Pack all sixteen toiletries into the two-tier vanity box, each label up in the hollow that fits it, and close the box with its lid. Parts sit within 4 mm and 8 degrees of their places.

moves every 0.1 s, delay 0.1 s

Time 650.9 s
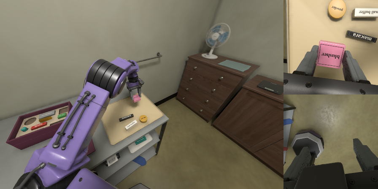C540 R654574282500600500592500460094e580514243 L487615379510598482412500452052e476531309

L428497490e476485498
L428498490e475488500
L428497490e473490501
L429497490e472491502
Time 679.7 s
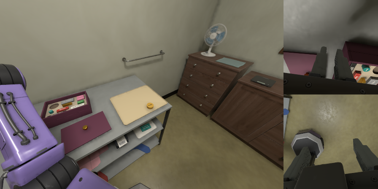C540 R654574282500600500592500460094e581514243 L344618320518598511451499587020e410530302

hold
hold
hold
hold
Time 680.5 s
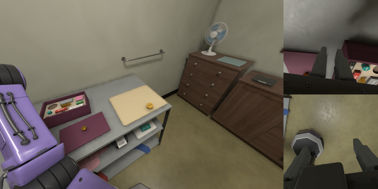C540 R654574282500600500592500460094e580514243 L344618320518598511451500587020e410530301

B493500489
B482500473
R500499497 L501499499 B474501460
R500498494 B475501461
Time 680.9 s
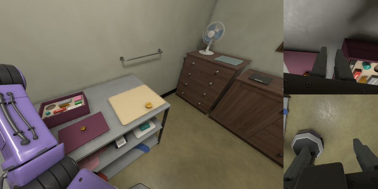C541 R654575282500600499592500460094e580514241 L344618320518598510451500587020e410530299

B484500476
L500501502
R499502508 L499503505
hold
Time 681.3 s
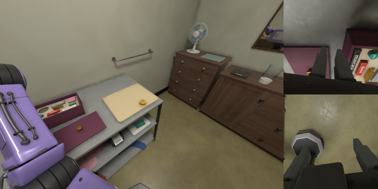C540 R654574283500600501592500460094e580514244 L344617321518598511451499587020e410530303

hold
hold
hold
hold
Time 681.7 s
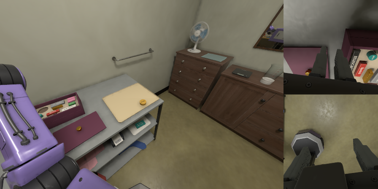C540 R654574283500600500592500460094e580514243 L344617320518598511451500587020e410530302

hold
hold
hold
hold
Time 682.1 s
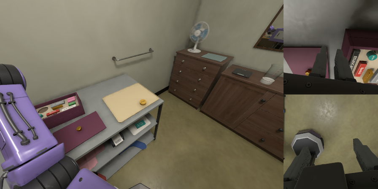C540 R654574282500600500592500460094e580514243 L344618320518598511451500587020e410530301

hold
L507500509500501501540
L515500518499502501540
L526500530499504502540
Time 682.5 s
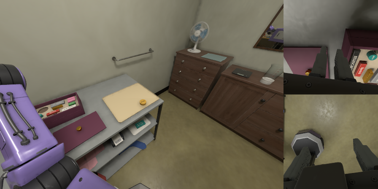C540 R654574282500600500592500460094e580514243 L345618322517598510451499587046e412530302

L535501540498506503511
L542501548498507503500e535496519
L546501552498508503500e538498521
L548501554498508503500e539500520
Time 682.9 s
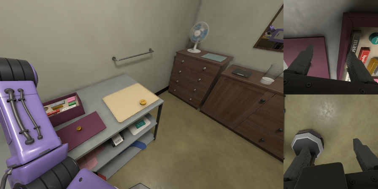C540 R654574282500600500592500460094e580514243 L354618332515599508456500590071e419528306

L549501553498508504500e538501517
L551501552499508504500e538502515
L553500550499508504500e539502513
L556500547499508504500e540503511
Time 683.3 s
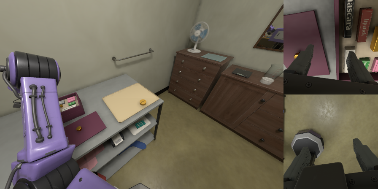C540 R654574282500600500592500460094e580514243 L370618350511599504464500593071e431529312

L558500544499508504500e541503509
L560501540499509504500e541504507
L562501537499509504500e542504505
L564501533499509504500e542504502
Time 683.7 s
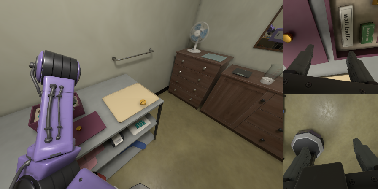C540 R654574282500600500592500460094e580514243 L388618364507600502473500596071e445530315

L566501530499508504500e543504500
L568501526499508504500e543505497
L569500524499509504500e543505495
L570501521499509504500e542506493
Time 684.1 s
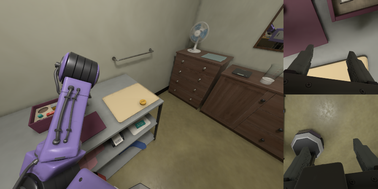C540 R654574282500600500592500460094e580514243 L409619375502600500482500598071e459531316

L570500518500509504500e540506491
L571501516500508504500e539508490
L571501515500508504500e537509489
L571501515500508504500e534511490
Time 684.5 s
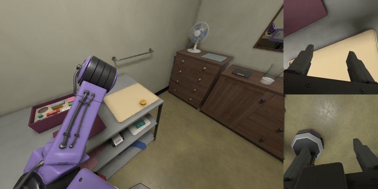C540 R654574282500600500592500460094e580514243 L435619382496600500493500600071e475534312

L571501515500509504500
L571501515500509504500e521508493
L571501515500509504500e511504496
L571500515500508504500e504503500
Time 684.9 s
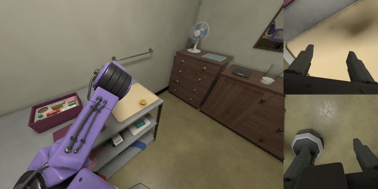C540 R654574282500600500592500460094e580514243 L455619386492600500501500600071e483537310

L571500515500508504500e505509503
L571500516501508504500e506514507
L571502516501509504500
L571506516501508504500
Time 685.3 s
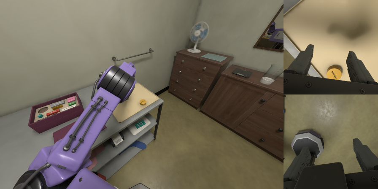C540 R654574282500600500592500460094e580514243 L478619391486599501511501599071e485539310

L567512514501508504500
L553524511501508504500
L537535508501507503500
L520537505501506502500
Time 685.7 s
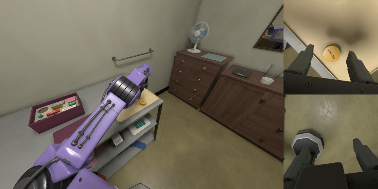C540 R654575282500600500592500460094e580514243 L502624396481598504521500598071e488555316

L508532502
L502520501
L500510500
hold
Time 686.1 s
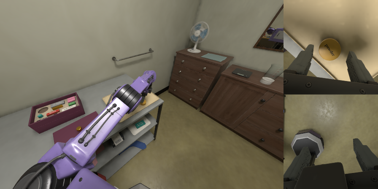C540 R654574282500600500592500460094e580514243 L505633397480598505525500597071e489560317

hold
hold
L499508500
L499515500
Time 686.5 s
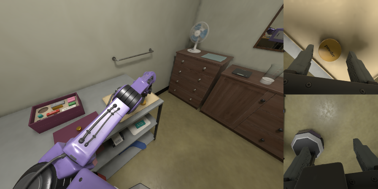C540 R654574282500600500592500460094e580514243 L505634397480598505525500597071e489560317

L499521500
L500520500
L500516500
L500510500
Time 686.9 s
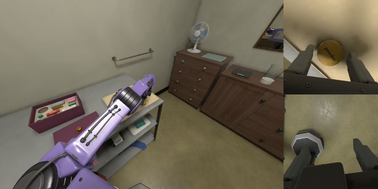C540 R654574282500600500592500460094e580514243 L505641397480598505525500597071e489564318

hold
hold
hold
L500500500500500500480
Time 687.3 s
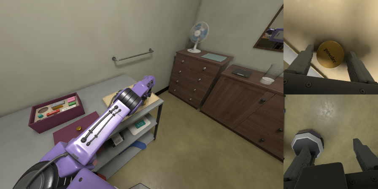C540 R654574282500600500592500460094e580514243 L505642397480598505525500597071e489564318

hold
hold
hold
L500498500
L500489500
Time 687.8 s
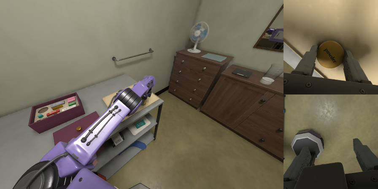C540 R654574282500600500592500460094e580514243 L505642397480598505525500597056e489564318

L500477500
L500460500
L498447499
L489442497e499466490
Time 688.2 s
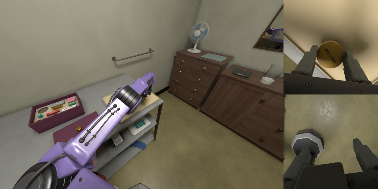C540 R654574282500600500592500460094e580514243 L505632397480598505525500597056e489559317

L477444495500499500500
L458457492
L443472489500498500500e486453485
L433486487
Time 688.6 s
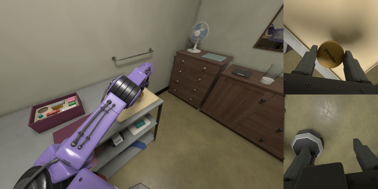C540 R654574282500600500592500460094e580514243 L497617396480598506524499597056e488548313

L429493486
L428496486499499501500
L428497486
L428497486e480479495
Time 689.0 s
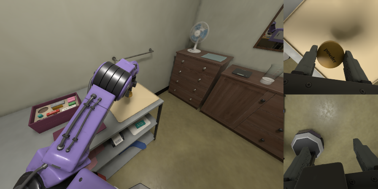C540 R654574282500600500592500460094e580514243 L471615391480598505523500597056e480533309

L428497486500499500500e478482496
L428497486500498500500
L428498486
L428498487
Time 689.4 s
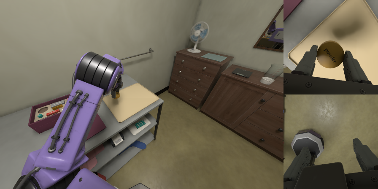C540 R654574282500600500592500460094e580514243 L451614387480598505522500598056e475529308

L428498486500499501500
L428497486e470491502
L428497486500499501500e469493503
L428497486e467495504
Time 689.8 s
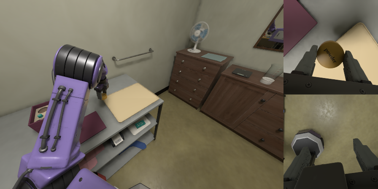C540 R654574282500600500592500460094e580514243 L424613382480598504521500598056e462524308

L428497487500498500500e464497504
L428498487
L428498487
L428498486500499501500
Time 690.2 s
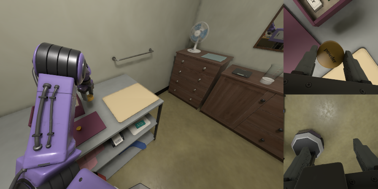C540 R654574282500600500592500460094e580514243 L404613378480598504519500598056e453523309

L428497486500499501500
L428497486
L428497486500499501500
L428498486e458514501
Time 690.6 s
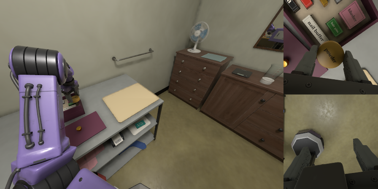C540 R654574282500600500592500460094e580514243 L380612374480598503518500598056e438525310

L428498487500498500500e458518501
L428498487
L428498487
L428498486501499501500
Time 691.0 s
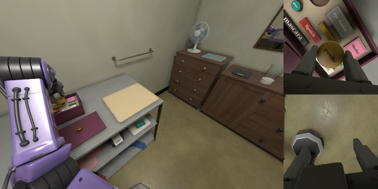C540 R654574282500600500592500460094e580514243 L354611369480598503516501599056e420532310

L429500486501499501500
L434504488
L441509489500499501500
L456513492500499501500
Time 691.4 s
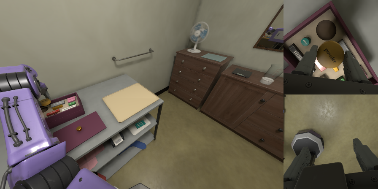C540 R654574282500600500592500460094e580514243 L334612366480598503516500599056e408541309

L470515494
L485512497
hold
hold
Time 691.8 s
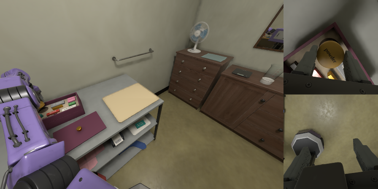C540 R654574282500600500592500460094e580514243 L325616364479598503515500599056e399553308

hold
hold
L501510499
L502519499
L502525498
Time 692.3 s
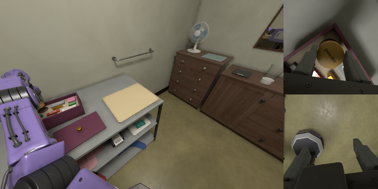C540 R654574282500600500592500460094e580514243 L324617364479598503515500599056e399554308

L501524499
L500519500
L500514500
L500508500
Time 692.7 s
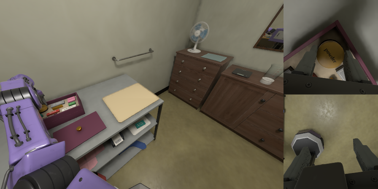C540 R654574282500600500592500460094e580514243 L325625363479598503515500599056e399556308

hold
hold
hold
L500503500
L500505500500500500510
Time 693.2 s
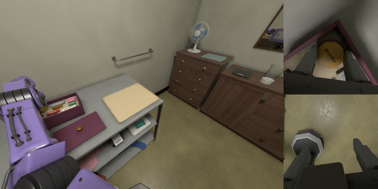C540 R654574282500600500592500460094e580514243 L325627364479598503515500599056e399556309

L500506500500500500504
L500501500
L500491499
L501478499
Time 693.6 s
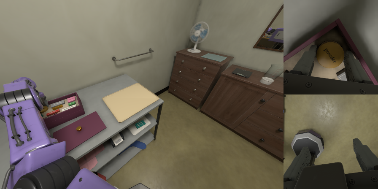C540 R654574282500600500592500460094e580514243 L325628364479598503515500599060e399557309

L503463499
L508454498500501499500
L524459492500502498500e520456494
L541471484499503497484e533442492
